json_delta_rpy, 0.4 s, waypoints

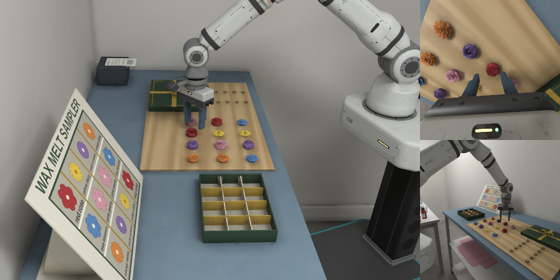R 644 -195 56, -1 0 -100, 43 -90 -1, 48. Base. Camera 1108 925 721, -36 -78 -51, -92 40 4

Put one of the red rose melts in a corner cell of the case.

{"arm": {"position": {"x": 5.0, "y": -6.1, "z": -29.9}, "rotation": {"roll": 0.0, "pitch": 0.0, "yaw": 0.5}}}
